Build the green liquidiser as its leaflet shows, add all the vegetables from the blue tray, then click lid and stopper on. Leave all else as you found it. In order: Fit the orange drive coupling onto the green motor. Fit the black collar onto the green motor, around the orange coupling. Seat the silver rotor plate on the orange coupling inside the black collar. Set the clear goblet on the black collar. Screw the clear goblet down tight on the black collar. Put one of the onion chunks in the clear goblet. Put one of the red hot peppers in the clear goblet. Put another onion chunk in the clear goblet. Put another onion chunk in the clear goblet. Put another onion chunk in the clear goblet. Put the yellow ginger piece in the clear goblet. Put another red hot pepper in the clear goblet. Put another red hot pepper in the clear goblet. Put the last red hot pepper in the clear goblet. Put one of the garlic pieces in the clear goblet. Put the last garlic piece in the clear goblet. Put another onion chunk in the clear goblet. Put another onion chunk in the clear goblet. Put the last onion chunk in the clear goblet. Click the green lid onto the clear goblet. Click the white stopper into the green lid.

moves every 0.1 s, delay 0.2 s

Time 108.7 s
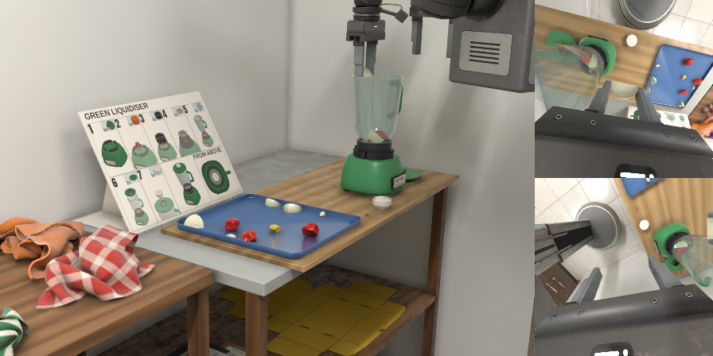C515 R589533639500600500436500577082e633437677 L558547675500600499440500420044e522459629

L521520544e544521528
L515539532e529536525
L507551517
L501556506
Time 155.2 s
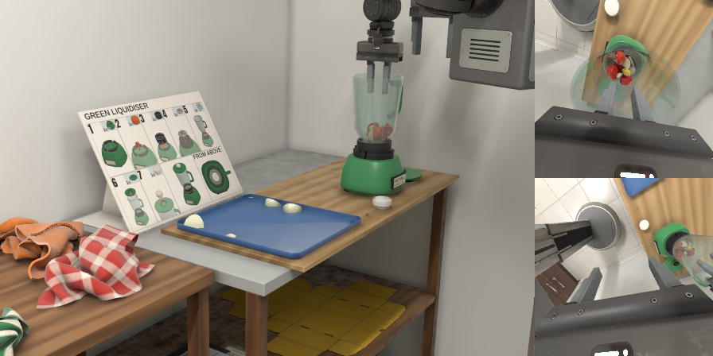C515 R589533639500600500436500577082e632437677 L570560699500600500411500546027e545470645

L467481464
L461496458499501500514
L460507456
L461513457499501500500
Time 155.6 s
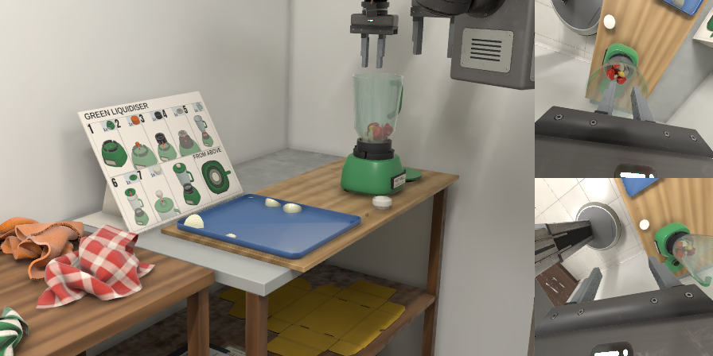C515 R590533639500600500436500577082e632437677 L562545691500600501412499547027e534458637

L464519459499501500500
L466525460499501500500
L467529462500501500500
L467532463500501500500
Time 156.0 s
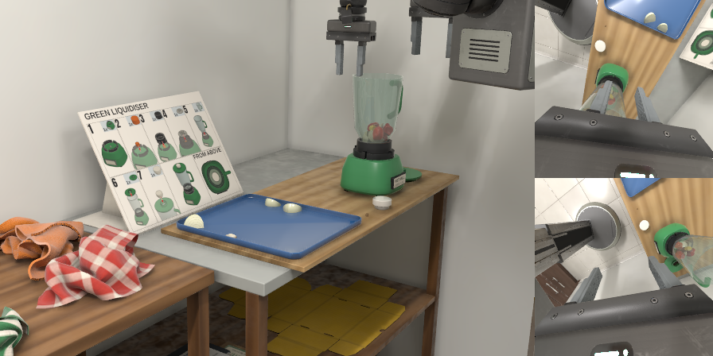C515 R589533639500600500436500577082e632437677 L546550673500600500413500548041e515459624

L467533464
L467533463499501500500
L467532463
L468532463500501500500
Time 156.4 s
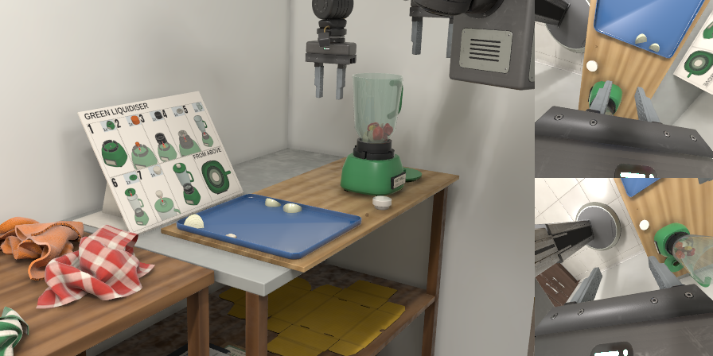C515 R589533639500600500436500577082e632437677 L533562658500600500413500550041e500467613

L468532464500501500500e476519465
L468532464500501500500e479519465
L468532464500501500500e480525463
L468533463500501500500e480531458
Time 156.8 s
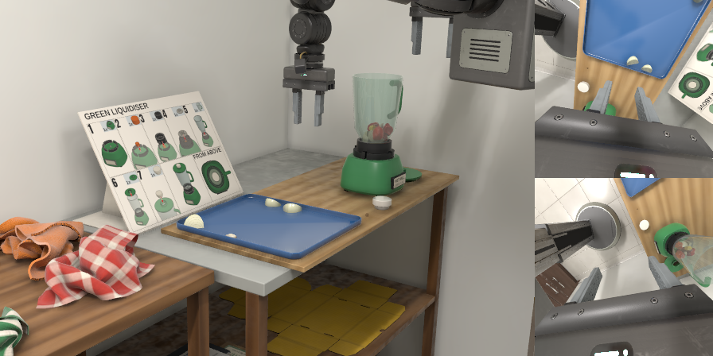C515 R589533639500600500436500577082e632437677 L519575644500600500414500551041e489476600

L467533463500501500500
L467533464e486528456
Re501499500 L467532464500501501500e490527457
L468532463
